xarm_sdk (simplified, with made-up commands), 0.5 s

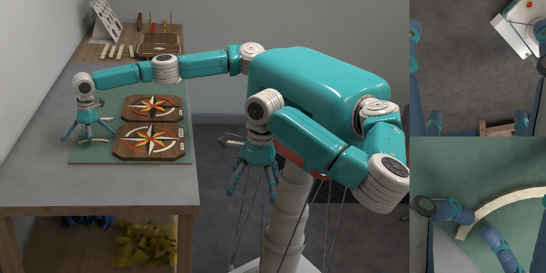R 604 -487 25, 0 1 -100, 21 98 0, 14, tips 0 -13 111, 92 0 112, 0 14 111, -93 0 111. L 405 206 198, 0 0 -100, 0 -100 0, 126, tips 0 73 123, 73 0 123, 0 -73 123, -73 0 123. Base. Camera 972 802 793, -49 -71 -50, -84 54 5
right.set_servo_cartesian([603.8, -487.0, 25.0, 179.7, -0.1, 167.8])
right.set_gripper_position(91)
right.move_thumb(0.0, -13.2, 110.8)
right.move_index(92.1, 0.0, 112.1)
right.move_middle(0.0, 13.7, 111.5)
right.move_ring(-92.9, 0.0, 111.5)
left.set_servo_cartesian([405.0, 205.8, 198.5, 180.0, 0.1, 0.0])
left.set_gripper_position(850)
left.move_thumb(0.0, 72.7, 123.1)
left.move_index(72.8, 0.0, 123.1)
left.move_middle(0.0, -72.8, 123.1)
left.move_ring(-72.8, 0.0, 123.1)
base.move(0.0, 0.0, 0.0)

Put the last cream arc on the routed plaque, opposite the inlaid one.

right.set_servo_cartesian([602.7, -487.8, 25.4, 179.7, -0.1, 167.8])
right.set_gripper_position(92)
right.move_index(96.1, 0.0, 108.2)
right.move_middle(0.0, 13.1, 111.7)
right.move_ring(-95.9, 0.0, 108.5)
left.set_servo_cartesian([404.8, 205.7, 198.5, 180.0, 0.1, 0.0])
base.move(0.2, 0.0, 0.0)
